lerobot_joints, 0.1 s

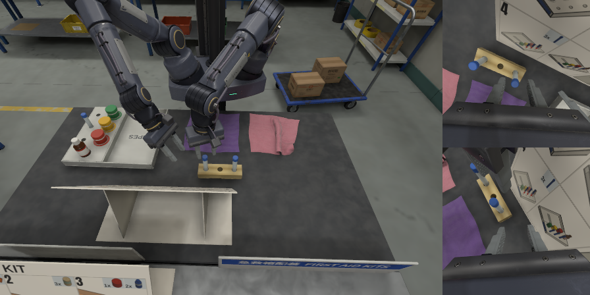R joints 30 37 23 105 -12 26 -60, 510 -202 149, 28 41 -87, 82 -57 0, 42. L joints -29 67 7 57 -25 69 55, 543 -102 172, 0 0 -100, 18 -98 0, 41. Torso joints 582. Base. Camera 991 -123 747, -62 10 -77, 15 99 1
{"right_j1.pos": 29.5, "right_j2.pos": 36.6, "right_j3.pos": 23.1, "right_j4.pos": 105.1, "right_j5.pos": -12.1, "right_j6.pos": 25.9, "right_j7.pos": -60.4, "right_grip.pos": 39, "left_j1.pos": -29.3, "left_j2.pos": 67.3, "left_j3.pos": 7.1, "left_j4.pos": 57.2, "left_j5.pos": -25.3, "left_j6.pos": 68.8, "left_j7.pos": 55.2, "left_grip.pos": 38, "t1.pos": 582.5, "forward.pos": 0.0, "left.pos": 0.0, "turn_left.pos": 0.0}

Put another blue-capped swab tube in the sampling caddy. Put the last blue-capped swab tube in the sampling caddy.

{"right_j1.pos": 29.6, "right_j2.pos": 36.6, "right_j3.pos": 23.2, "right_j4.pos": 105.1, "right_j5.pos": -12.1, "right_j6.pos": 25.9, "right_j7.pos": -60.5, "right_grip.pos": 39, "left_j1.pos": -29.4, "left_j2.pos": 67.4, "left_j3.pos": 7.1, "left_j4.pos": 57.1, "left_j5.pos": -25.3, "left_j6.pos": 68.9, "left_j7.pos": 55.2, "left_grip.pos": 38, "t1.pos": 582.5, "forward.pos": -10.6, "left.pos": 12.3, "turn_left.pos": 4.8}
